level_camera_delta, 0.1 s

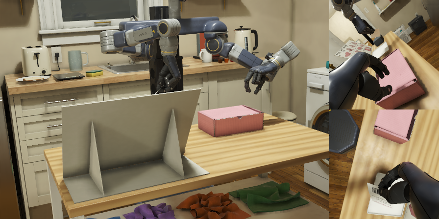R -33 283 1558, -64 76 4, 76 64 4, 0, tips 15 44 124, 22 55 124, 8 52 124, -10 43 56, -22 42 50. L 363 342 1716, -32 94 -12, 88 35 32, 23, tips 15 -28 125, 24 -65 125, 6 -66 125, -10 -40 66, -22 -39 59. Base. Camera 494, -1 23 97, 100 5 0

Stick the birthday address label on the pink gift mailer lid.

R529497510504517494500t494527486i499486494m498491495r500500500l501500500 L500500500500500500501t500500500i500500500m500500500r500500500l500500500 B500500500
